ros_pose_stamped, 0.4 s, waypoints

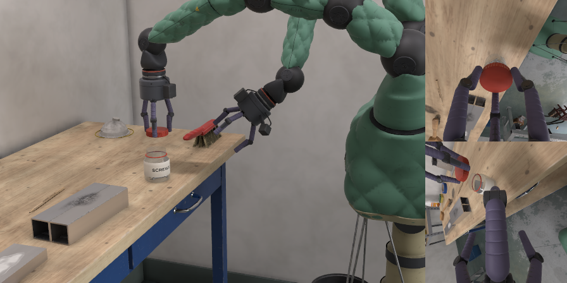R 509 146 121, 71 29 -64, 3 -92 -39, 102. L 683 187 137, 0 -1 -100, -69 -73 1, 59. Camera -55 1645 580, 35 -89 -28, -93 -36 -2
right_pose: {position: {x: 0.5086, y: 0.1456, z: 0.1206}, orientation: {x: -0.904, y: 0.062, z: -0.380, w: 0.187}}
right_gripper: {position: 0.1020}
left_pose: {position: {x: 0.6834, y: 0.1869, z: 0.1366}, orientation: {x: 0.929, y: -0.369, z: 0.001, w: 0.004}}
left_gripper: {position: 0.0592}

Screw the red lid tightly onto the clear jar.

right_pose: {position: {x: 0.5087, y: 0.1455, z: 0.1207}, orientation: {x: -0.903, y: 0.062, z: -0.381, w: 0.187}}
left_pose: {position: {x: 0.6776, y: 0.2141, z: 0.1129}, orientation: {x: 0.938, y: -0.346, z: -0.001, w: 0.003}}
left_gripper: {position: 0.0500}
